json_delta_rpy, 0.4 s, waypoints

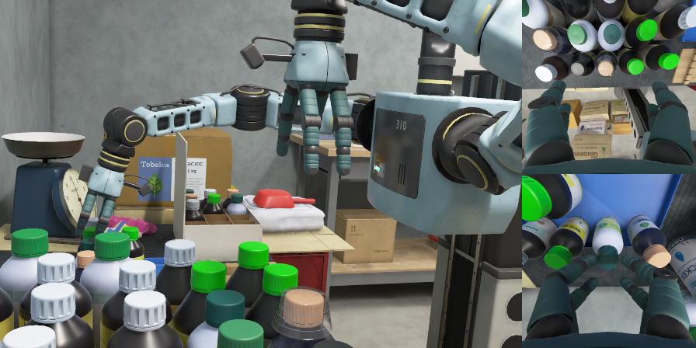R 674 -184 904, 31 1 -95, -3 100 0, 31, tips 19 -24 131, 19 24 131, -19 24 131, -19 -24 131. L 372 289 1136, 0 0 -100, 0 -100 0, 112, tips 19 66 131, 19 -66 131, -19 -66 131, -19 66 131. Base. Camera 570 913 1226, -21 -96 -18, -98 21 6

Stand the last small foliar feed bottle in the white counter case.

{"right": {"position": {"x": -0.4, "y": -2.0, "z": -34.0}, "rotation": {"roll": 0.0, "pitch": -0.2, "yaw": 0.2}, "grip": 0.15, "thumb": {"thumb_x": 0.0, "thumb_y": 8.9, "thumb_z": 0.0}, "index": {"index_x": 0.0, "index_y": -6.3, "index_z": 1.0}, "middle": {"middle_x": 0.0, "middle_y": -6.9, "middle_z": 0.0}, "ring": {"ring_x": 0.0, "ring_y": 8.5, "ring_z": 0.0}}, "left": {"position": {"x": 0.5, "y": 0.0, "z": 0.0}}, "base": {"forward": -0.1, "left": -0.3, "turn_left": 0.0}}
